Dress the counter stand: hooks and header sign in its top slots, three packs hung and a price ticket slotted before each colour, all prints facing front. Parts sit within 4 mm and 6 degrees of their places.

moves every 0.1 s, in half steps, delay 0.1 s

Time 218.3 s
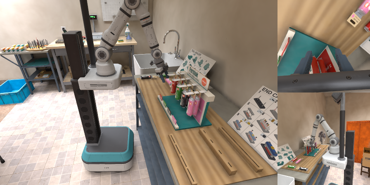C530 R553632530536593499563477574051e488494531

R536520585513528523500
R534518580513530523500
R533516577514530521500
R533518574514530521500
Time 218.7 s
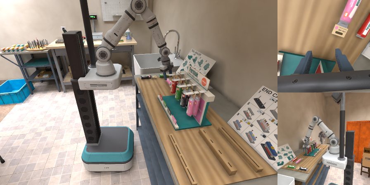C530 R561636547520598501581483556051e497500540

R534516573515528522500
R534516573515528522500
R533516570516528520500
R529518568515526519500
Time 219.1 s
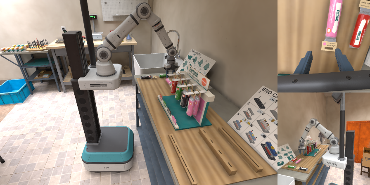C530 R568640563505599509593492537051e505509547

R524524552512520516500
R515530535508514511500
R508520515504508505500
hold
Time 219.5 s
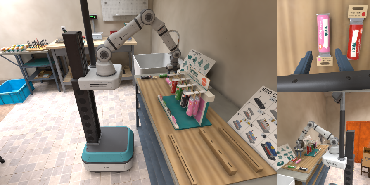C530 R572645573496599516597500523051e512518550

hold
R498500499
R499504502
R497524505500502500500
